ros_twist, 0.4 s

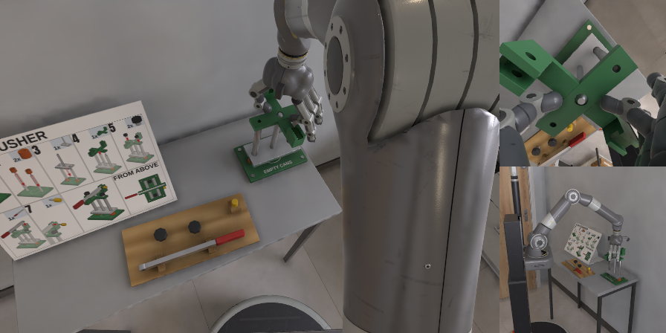R 656 32 206, -2 -3 -100, -44 -90 4, 48, tips 0 -39 163, 30 94 176, 0 33 162, -30 95 176. Base. Camera 169 170 804, 49 -8 -87, -4 -100 7

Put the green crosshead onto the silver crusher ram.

twist: {linear: {x: 0.000, y: -0.001, z: -0.031}, angular: {x: 0.00, y: 0.00, z: 0.00}}
gripper: {position: 0.033}
thumb: {thumb_x: 0.000, thumb_y: 0.000, thumb_z: 0.000}
index: {index_x: 0.000, index_y: 0.000, index_z: 0.000}
middle: {middle_x: 0.000, middle_y: 0.000, middle_z: 0.000}
ring: {ring_x: 0.000, ring_y: 0.000, ring_z: 0.000}
cmd_vel: {linear: {x: 0.000, y: 0.000}, angular: {z: 0.000}}
